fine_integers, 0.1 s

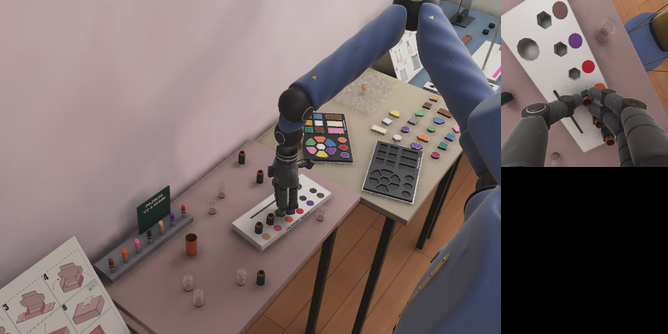R 620 -206 55, -3 3 -100, -74 67 4, 9, tips 0 -15 176, 15 15 178, -15 16 178. Camera 105 819 1211, 39 -64 -66, -83 -56 4
62003,-20583,5477,12730,-28524,-645,867,0,-1532,17633,1517,1527,17787,-1517,1644,17760

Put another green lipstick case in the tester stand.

62008,-20573,5450,12726,-28523,-652,0,0,-533,17234,1517,678,17437,-1517,746,17462
